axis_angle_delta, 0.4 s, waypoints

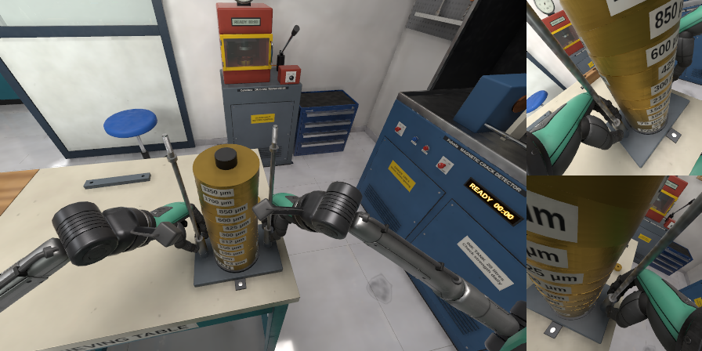R 405 -92 879, -3 26 -96, 100 2 -2, 14, tips 14 31 124, 24 63 126, 5 58 126, -10 43 56, -22 42 51. L 406 69 882, -7 -27 -96, -93 38 -4, 15, tips 15 -31 125, 25 -62 127, 6 -59 126, -10 -43 56, -22 -42 51. Base. Camera 136 -16 1310, 72 -15 -68, -18 -98 2

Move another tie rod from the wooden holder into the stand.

right position: -0.3 0.3 -0.9; rotation: 1.00 0.01 -0.04 11.6; gripper: 2.5; thumb: 0.1 -0.5 0.0; index: 0.0 0.5 -0.1; middle: 0.0 1.0 -0.1; ring: 0.0 -0.2 0.4; little: 0.0 -0.1 0.3
left position: -0.1 0.0 -0.8; rotation: -0.73 0.21 0.64 12.0; gripper: 2.6; thumb: 0.1 0.6 0.0; index: 0.0 -0.6 -0.1; middle: 0.0 -0.9 -0.1; ring: 0.0 0.0 0.3; little: 0.1 0.2 0.2
base: 0.0 0.0 0.0
